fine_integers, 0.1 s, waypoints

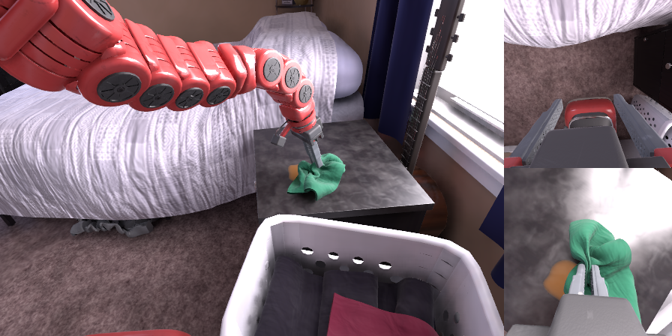R 469 -590 604, 16 -30 -94, -87 -49 0, 8. L 593 -25 834, 0 0 -100, 0 -100 0, 80. Camera -162 -440 1040, 82 4 -57, -2 -100 -10
46851,-58964,60391,25275,-14841,4429,839,59336,-2510,83353,-31397,6,28,8000

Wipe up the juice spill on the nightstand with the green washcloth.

53202,-51974,59962,25350,-14744,4438,465,59371,-2500,83361,-31406,8,18,8000
